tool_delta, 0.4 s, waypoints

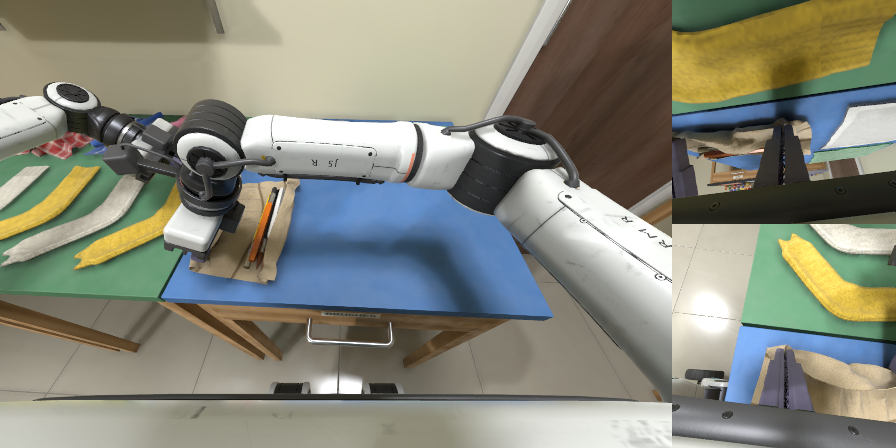R -245 358 216, -48 88 2, 7 1 100, 2. L -246 350 384, 76 65 -4, 5 0 100, 3. Base. Head 0 52. Camera 1181, 0 78 62, 100 0 0

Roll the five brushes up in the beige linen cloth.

R508500505500505500503 L508500493500500500502 B500500500 E501500
